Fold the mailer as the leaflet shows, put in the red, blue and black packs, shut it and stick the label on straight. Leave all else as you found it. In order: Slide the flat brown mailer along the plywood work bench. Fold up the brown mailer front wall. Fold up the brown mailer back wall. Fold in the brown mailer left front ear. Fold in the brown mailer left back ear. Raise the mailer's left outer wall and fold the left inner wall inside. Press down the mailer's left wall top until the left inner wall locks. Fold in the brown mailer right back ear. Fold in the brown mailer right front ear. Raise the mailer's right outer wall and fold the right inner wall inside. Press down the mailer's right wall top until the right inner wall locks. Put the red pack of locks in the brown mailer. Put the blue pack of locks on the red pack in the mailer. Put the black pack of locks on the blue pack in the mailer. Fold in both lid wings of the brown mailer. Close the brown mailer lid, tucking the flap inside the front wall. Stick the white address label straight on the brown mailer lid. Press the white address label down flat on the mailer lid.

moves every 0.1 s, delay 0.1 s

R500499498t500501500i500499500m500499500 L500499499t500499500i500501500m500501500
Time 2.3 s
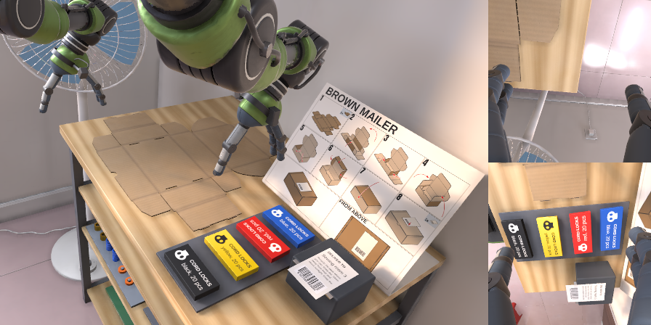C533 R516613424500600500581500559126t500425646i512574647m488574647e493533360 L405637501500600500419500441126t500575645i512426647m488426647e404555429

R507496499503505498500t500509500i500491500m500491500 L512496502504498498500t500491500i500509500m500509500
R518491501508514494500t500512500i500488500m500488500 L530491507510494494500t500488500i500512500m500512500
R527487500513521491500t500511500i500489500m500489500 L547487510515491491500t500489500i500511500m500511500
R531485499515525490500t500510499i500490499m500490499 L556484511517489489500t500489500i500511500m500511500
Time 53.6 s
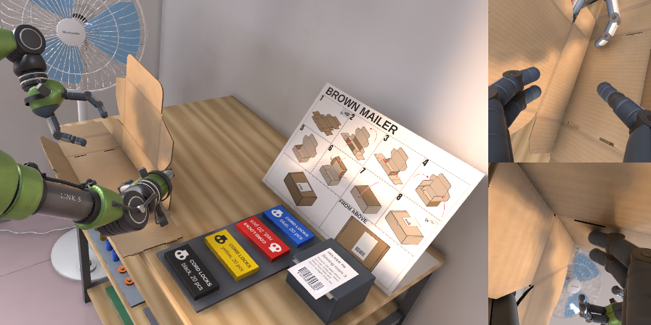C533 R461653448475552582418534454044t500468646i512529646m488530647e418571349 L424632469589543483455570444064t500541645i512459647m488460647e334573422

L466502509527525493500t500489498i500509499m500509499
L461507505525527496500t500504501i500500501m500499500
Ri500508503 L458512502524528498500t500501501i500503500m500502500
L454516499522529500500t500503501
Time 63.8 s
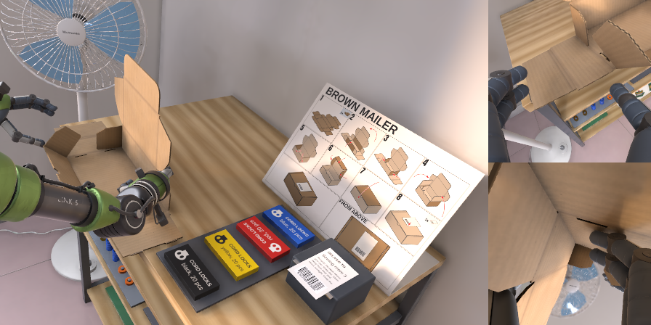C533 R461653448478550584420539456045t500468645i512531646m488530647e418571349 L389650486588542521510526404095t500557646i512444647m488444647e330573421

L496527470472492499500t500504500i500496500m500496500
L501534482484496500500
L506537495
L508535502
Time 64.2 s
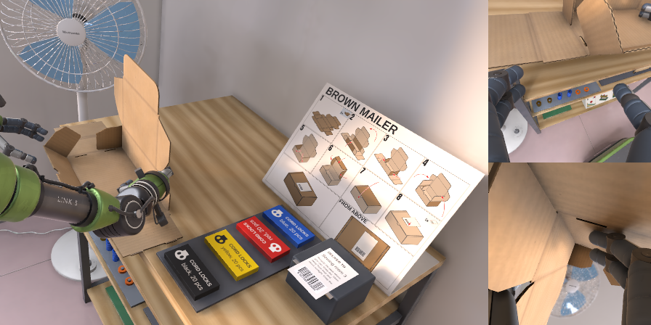C533 R461653448478550584420539455045t500468645i512530647m488530647e418571349 L387659476587547515520495402103t500561646i512440647m488440647e330573423

Rt500503500 L513524507
L517512510
L519504512
L518500512
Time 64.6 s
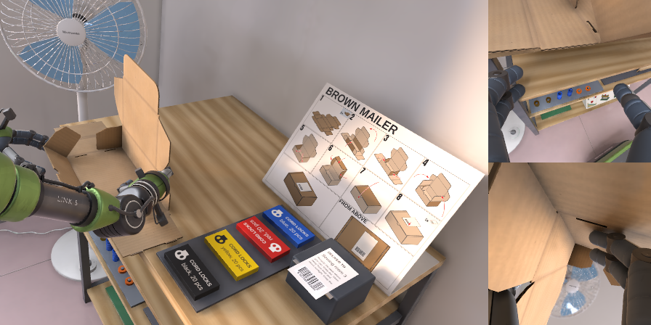C533 R461653448478550584420539455045t500468646i512530647m488530647e418571349 L392667478587547515520495402103t500561646i512440647m488440647e333571437

Ri500514502 L512495509502500501500
L506488506504500501500
L503480502506501502500
L503472499508501502500
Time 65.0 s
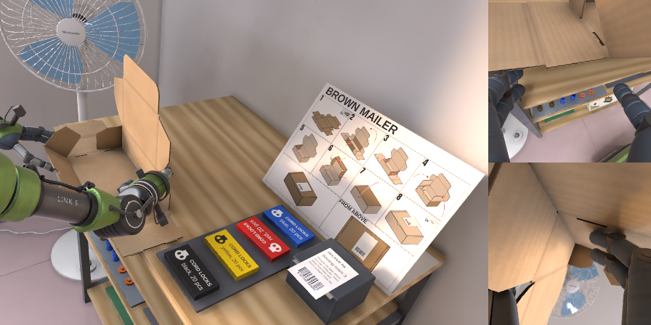C533 R461653448478550584420539455045t500468646i512531647m488530647e418571349 L396665481586548516520498402103t500561646i512440647m488440647e334571438

L506467496509500503500
L509464492509499503500
L514465489508498503500
L517468487508497503500t500498500i500502500m500502500
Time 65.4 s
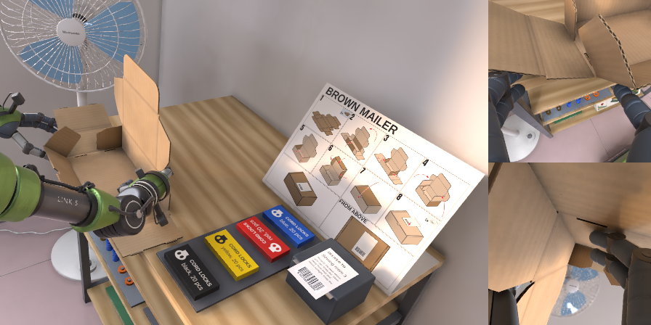C533 R461653448478550584420540456045t500468646i512531647m488530647e418571349 L397654479584549521520508402103t500561646i512440647m488440647e331573421

L516475488509498503500t500492501i500506501m500506501
L512481491512500503500t500480501i500515501m500515501
L509487494515504503500t500469499i500524501m500524501
L507490496518508504500t500471498i500523500m500522500
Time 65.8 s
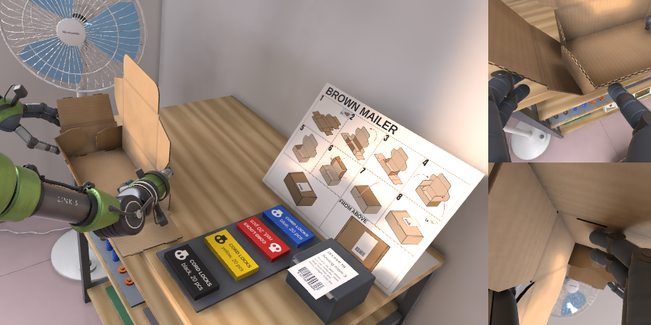C533 R461653448478550584420540456045t500468646i512530647m488530647e418571349 L402645476582550528520520404085t500550647i512448648m488449648e327573407

L505493497518509505500t500474495i500525497m500522497
L505494497518509505500t500481494i500520496m500517496
L506495497516508504500t500495498i500508498m500505498
L506496497514507504500t500505501i500501499m500498500
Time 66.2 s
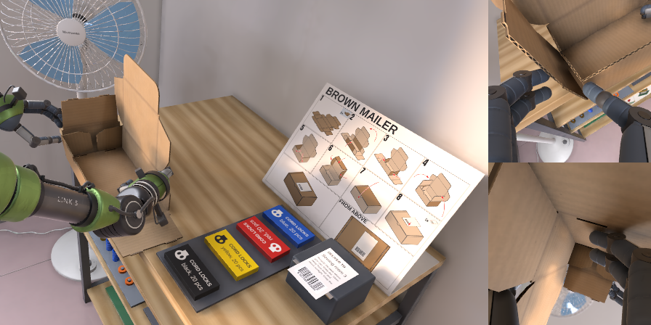C533 R461653448478550584420540456045t500468646i512531647m488530647e418571349 L403643474583548530509541409032t500522642i512472646m488474645e324572403

Rt500502499 L506496498513507503500t500521504i500486501m500484502
Ri500514502 L507497498513506503500t500512503i500495501m500494501
L508497497515506502500t500517502i500488501m500489501
L509497497520506502500t500517500i500487500m500490500
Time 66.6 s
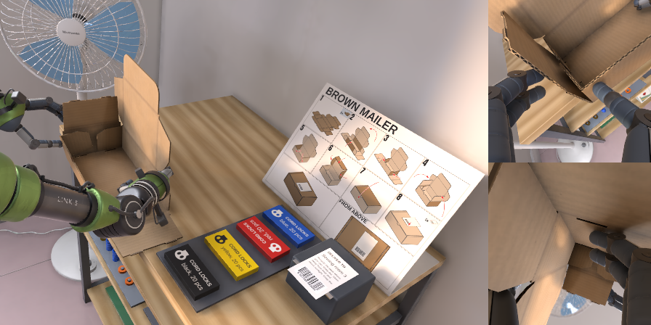C533 R461653448478550584420540456045t500468645i512530647m488530647e418571349 L405641473584546531501555417055t500536645i512464646m488465646e322572401

L510496497528506501500t500518499i500485500
L511496498532506500500t500513499i500488500
L509497498525504499500
L506498500514502499500t500493501i500505500m500506500
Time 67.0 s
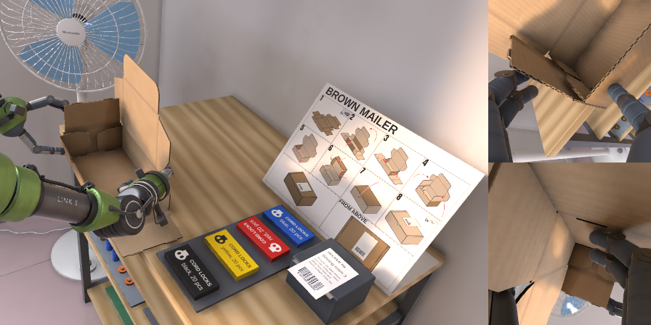C533 R461653448478550584420540456045t500468645i512530647m488530647e418571349 L408640472586535537495578438085t500555645i512449647m488455647e318571398

Rt500503500 Lt500489501i500509500
Lt500488501i500510500
Ri500515502 Lt500489500i500508500m500504500
L501501501t500489500i500508500m500505500
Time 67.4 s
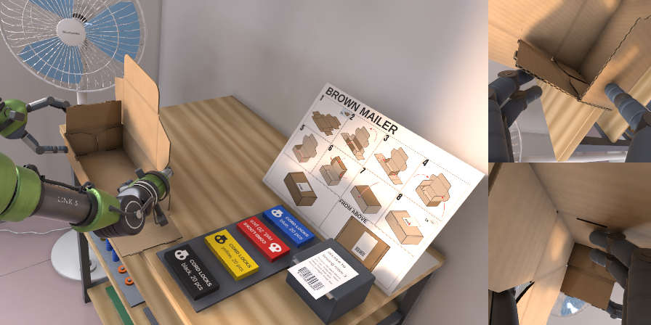C533 R461653448478550584420540456045t500468645i512530647m488530647e418571350 L409639472587531539495583444074t500549645i512455647m488461647e316570397

Lt500488499i500508499m500506499
Lt500488499i500509499m500507499
Lt500488499i500510499m500508499
Lt500492500i500508500
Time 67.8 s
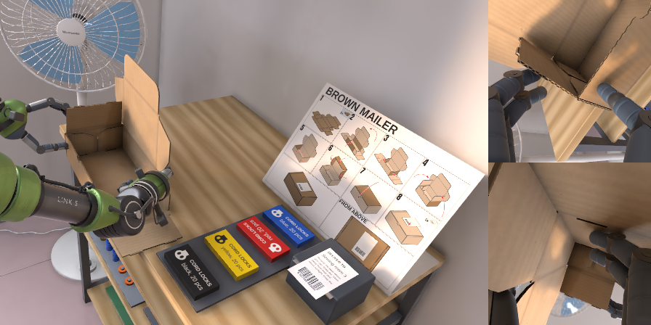C533 R461653448479550584420540456045t500468646i512530647m488530647e418571350 L409639472587531539495583444058t500540645i512461646m488467646e316570397

Lt500495500
hold
Lm500500501
L503501500504500503500t500498500i500503500
R498508498501500497500 L505501496512502510500t500501500i500499500m500495501
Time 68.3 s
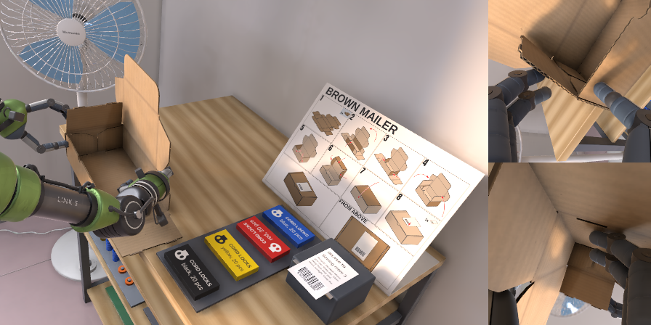C533 R461653448479550584420540456045t500468646i512530647m488530647e418571350 L409639472587531539495583444051t500537645i512465646m488472646e316570397

R497508498501500496500 L507501493520504516500t500503500i500497500m500491500
R497508498501500496500 L509501491523506519500t500505501i500495500m500489500
R497508498501500495500 L508501492522508519500t500502501i500499500m500494500
R497508498502500495500 L507501494517510519500t500501501
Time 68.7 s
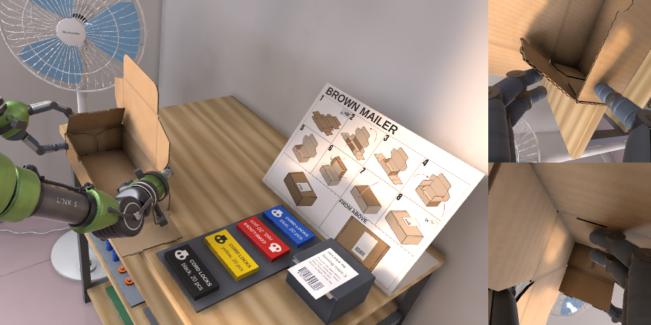C533 R461653448479550584420541456045t500468646i512530647m488530647e418571350 L410640470583536542481590460058t500538645i512462646m488465646e311570398

L506502496513512518500t500497500m500502500
R498508498i500516502 L505503497509513518500t500485498i500511499m500512499
L505505498507514518500t500477494i500517497m500518497
L504505499506515518500t500484496i500512498m500512498
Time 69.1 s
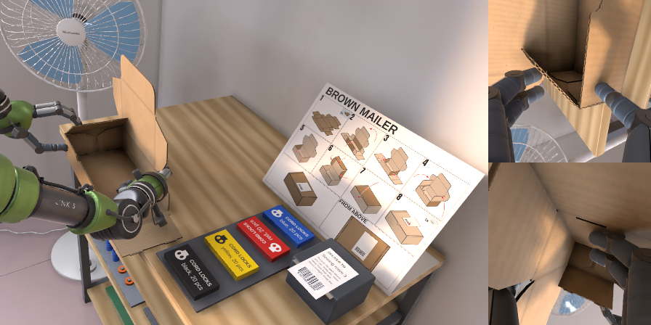C533 R461653448480549585421543457045t500468646i512530646m488530647e418571350 L412640468581545538459589481056t500537645i512462646m488465646e310570401

L505506500505515518500t500489498i500512499m500508499
L505506500503515518500t500501501i500504500m500499501
Ri500517502 L505508501501515520500t500505503i500500501m500496502
L505509503497517524500m500496501
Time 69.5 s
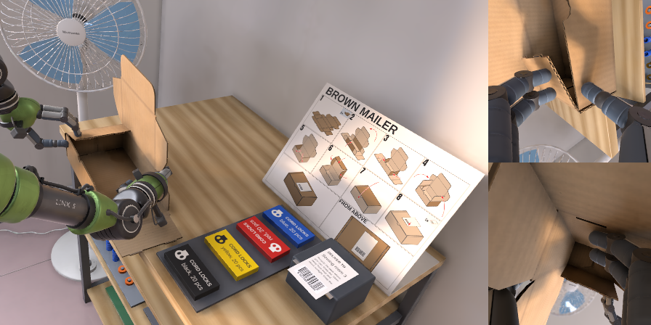C533 R461653448480549585421543457045t500468646i512530646m488530647e418570350 L413642467576559528439579496030t500522642i512472646m488477645e313571405

L504511505492518528500
L504510507487519531500t500501500
L503508508484517531500i500501500
Rt500503499 L501505507486514526500
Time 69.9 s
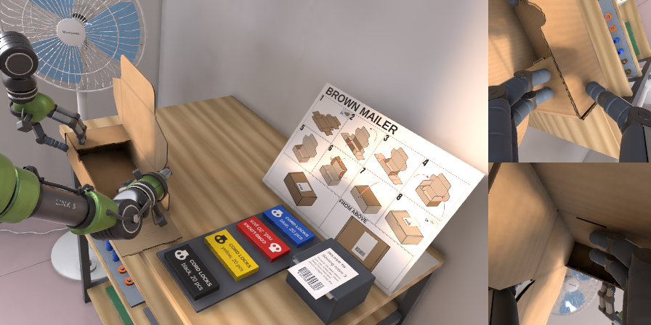C533 R461653448480549585421543457045t500468646i512530646m488530647e418571350 L414645467559580510419559507038t500527645i512470646m488473646e325573413

L500503505490510520500
Ri500517502 L498502504493506515500t500501500m500501500
L498501504495504512500t500504501i500498501m500498501
L497500504496503510500t500505501m500497501
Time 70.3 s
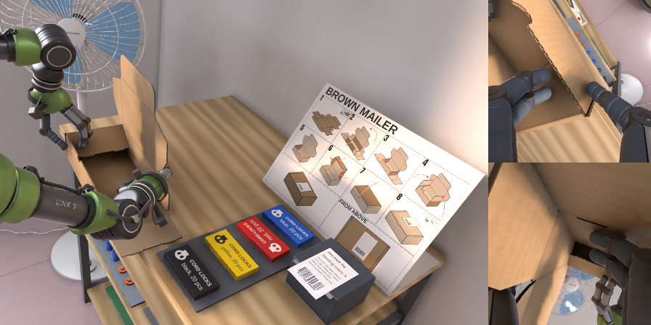C533 R461653448480549585421543457044t500469645i512530646m488530647e418571350 L414646469537592492408538513039t500527644i512471646m488471646e339573423

L497500504497504509500t500507501i500495500m500494501
Ri500517503 L497500505499504508500i500496500
L497501506501507507500t500504500m500496500
L499501508504514505500t500502500m500498500
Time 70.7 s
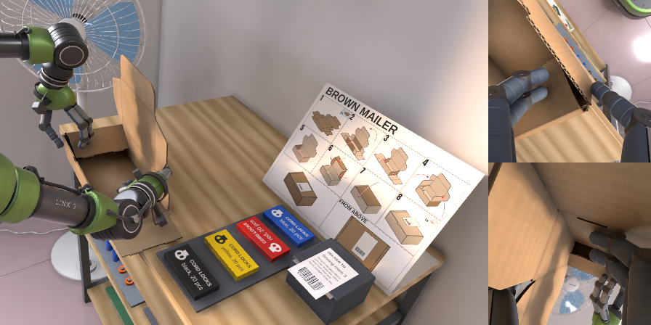C533 R461653448480549585421543457044t500469645i512530646m488530647e418571350 L412646470527595488406529517050t500534646i512467647m488466647e344572426

L502502509506523504500t500499500i500501500m500500501
L507503510507531501500t500499500i500501500m500502500
L512505510507537499500t500498500i500502500m500501500
Ri500518502 L516507509507541498500t500495499i500504499m500505499
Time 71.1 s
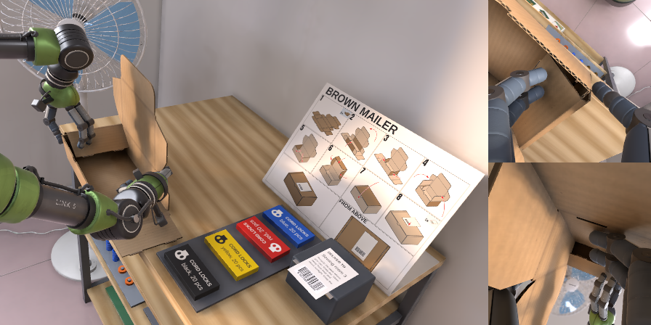C533 R461653448480549585421543457045t500468645i512530647m488530647e418571350 L413646472521597488411524540053t500535646i512467647m488463647e346571427

L517508507507538498500t500495499
L513509505505529498500
L509510503504519499500t500495500i500504500m500504500
L505511503504511501500i500504500
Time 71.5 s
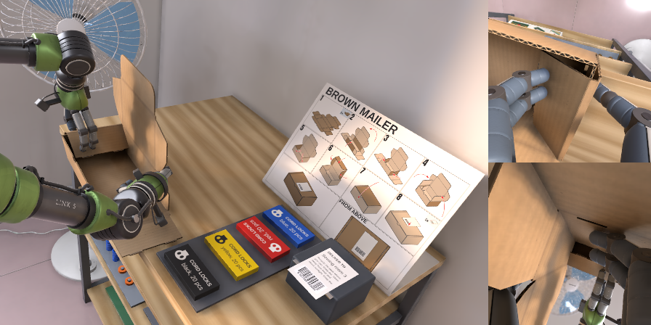C533 R461653448480549585421543457045t500468645i512530647m488530647e418571350 L418648475518598487438521575046t500531645i512469646m488467646e347571426

L503512502505506503500i500504500m500503500
L501511502505503504500t500495499i500504500m500503500
Rt500502500 L500510502506501504500t500494499i500505500m500504500
L499508503506500504500t500494499i500506500m500504500
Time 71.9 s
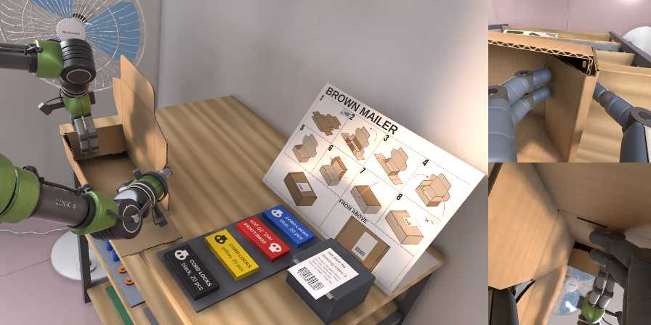C533 R461653448480549585421543457045t500468645i512530647m488530647e418571350 L419652476514599490446516582040t500528645i512472646m488470646e348571427

L499507502506500504500t500494499i500507500m500505500
L499506502505500504500t500493498i500507499m500505499
L499505502506500504500t500492498i500507499m500506499
L499504502506499504500t500492499i500508499m500506499
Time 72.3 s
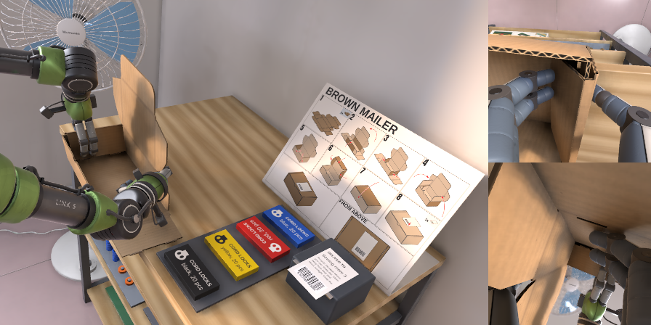C533 R461653448480549585421543457045t500468646i512530647m488530647e418571350 L418653476510599497446508584030t500523644i512476646m488475646e350571426

L499504502506499504500t500492499i500508499m500505499
Ri500519502 L498504502506499504500t500492499i500509499m500506499
L498504502505499504500t500491497i500510498m500507498
L498503503504499503500t500491497i500510498m500508498
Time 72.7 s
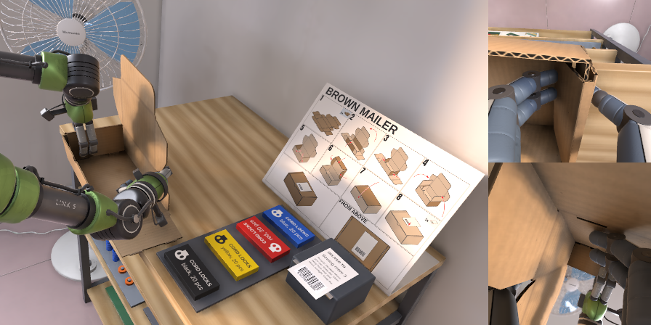C533 R461653448480548585421543457045t500468646i512530647m488530647e418571350 L418654477505600504446500584022t500519644i512480645m488479645e351570426

L498503503503499502500t500490497i500511497m500508498
L497503504i500511497m500508498
Lt500490497i500513496m500509497
L497502504t500490497i500514496m500510497
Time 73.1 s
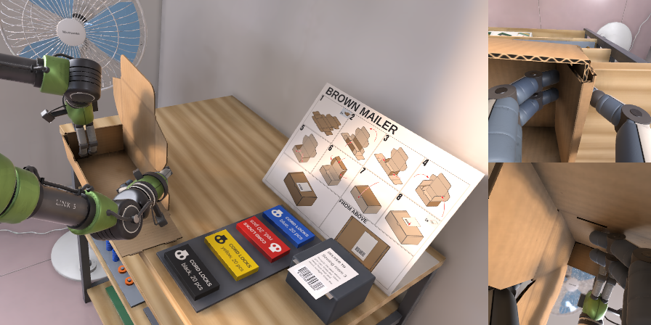C533 R461653448480548585421543457045t500468646i512530647m488530647e418571350 L417654478502600508446495584016t500515643i512482645m488482645e352570426

L497502504i500515496m500511497
L497502505t500490496i500515495m500512496
L496502505i500516495m500513496
L496502505i500517494m500513495
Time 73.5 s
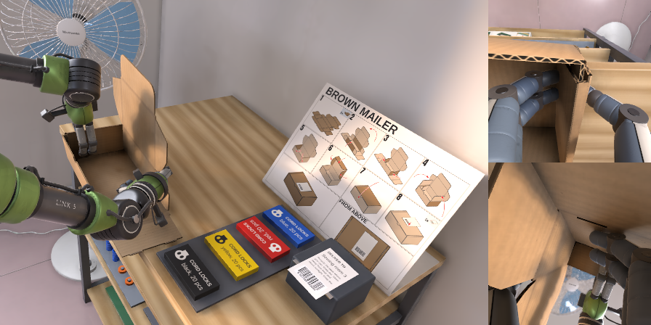C533 R461653448480548585421543457045t500468646i512530647m488530647e418571350 L417654478502600508446495584014t500513642i512482646m488482645e352570426

L496502505t500491496i500518493m500514494
Rt500502499 L496501505501499501500t500491496i500519493m500515494
Lt500490496m500516494
Ri500518501 Li500520493
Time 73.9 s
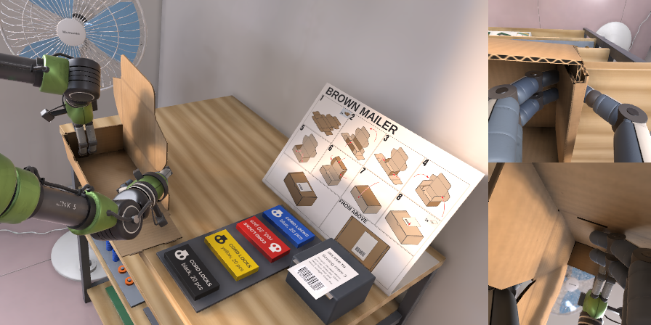C533 R461653448480548585421543457045t500469646i512531647m488530647e418571350 L417655479502600508446495584012t500511642i512482645m488482645e352570426

Lt500490495i500521492m500517493
Lt500489495m500518493
Li500522491
Lt500488495i500523491m500519492
Lt500488494i500523490
Lt500487494i500524490m500520491
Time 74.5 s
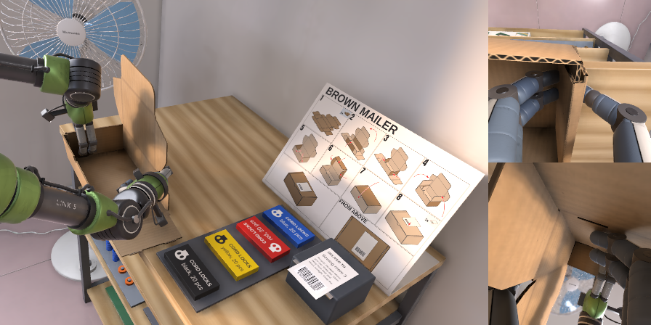C533 R461653448480548585421543457045t500469645i512531646m488530647e418571350 L417655479502600508446494584011t500510642i512482645m488482645e352570426

Lm500521491
Rt500501500
hold
Ri500517502
hold
Li500524489
hold
hold
Rt500501501
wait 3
Rt500502499 Lt500488494m500521490
Ri500516502
hold
hold
L498499501t500489495
Rt500501500 L499497499t500491496i500519492m500516493
L500494498t500497499i500506498m500505498
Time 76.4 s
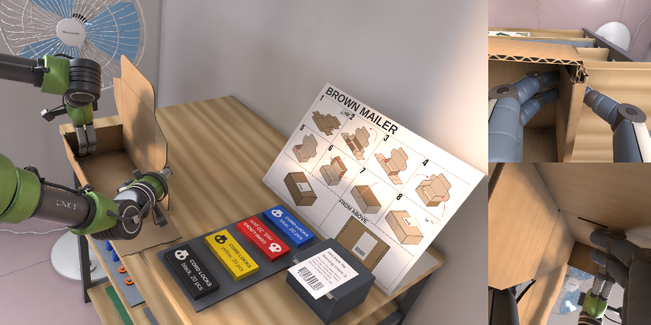C533 R461653448480548585421543457045t500469646i512531646m488530647e418571350 L417655479502600508446494584010t500510642i512483645m488483645e352570426

L499489499499498499500t500500499i500499500m500499500
L497483499496489496500t500500499i500498500m500498500
Ri500516503 L495477500491478493500t500498499
Rt500501499 L493475500486467489500t500499500i500499500m500499500
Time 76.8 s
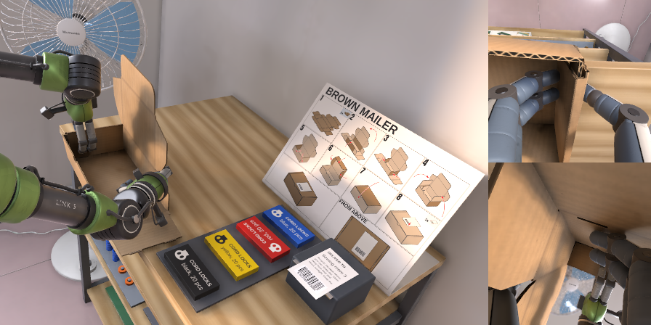C533 R461653448480548585421543457045t500468646i512531646m488530647e418571350 L417652478503600507443496582015t500513643i512481646m488481645e351571426

L491475500484461487500t500502500i500496500m500498500
L491481498486463488500i500497500m500499499
L492487497489468491500t500504499m500500499
Ri500517502 L493493496492475493500t500511501i500496500m500496499
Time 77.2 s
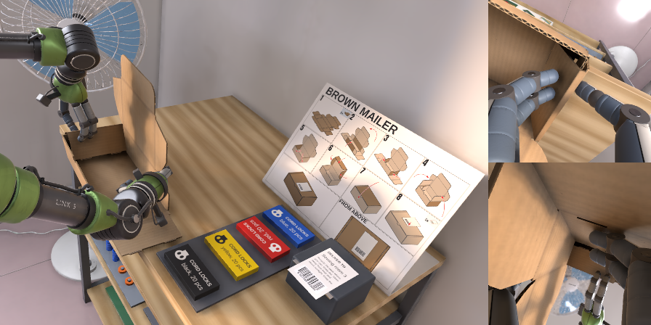C533 R461653448480548585421543457045t500468645i512530647m488530647e418571350 L414643478516598495416517552021t500515643i512478646m488475646e348571428

Rt500502500 L494495496495478494500t500514502i500496501m500496501
L494496496498481494500t500514503i500493501m500492501
R498508498 L494497496499481494500t500508502i500494501m500494501
Rt500503500 L495498496500481493500t500506501i500493500
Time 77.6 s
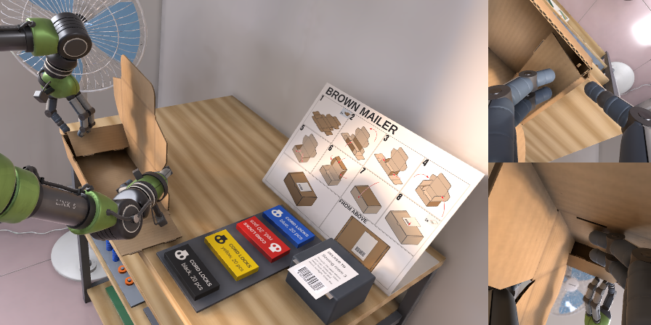C533 R461653448480549585421543457045t500468645i512530647m488530647e418571350 L412641476526596494407527525038t500528644i512474646m488471646e344572427

L496498496500481493500t500504500i500494500m500497500
L496499495499479492500t500505500i500494500m500497500
L497500495498476491500t500504500
L498502493497468488500
